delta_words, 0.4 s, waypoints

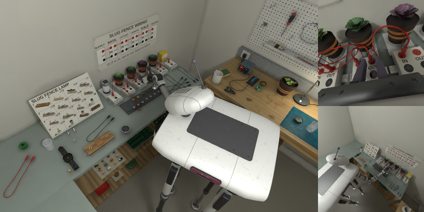R -43 1254 1384, -60 56 58, 70 0 72, 24. Base. Camera 2166, 7 76 65, 100 -9 0

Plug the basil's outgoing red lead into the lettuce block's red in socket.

R right 53 up 76 near 63 tipnear 16 cw 5 tipright 16 B500500500
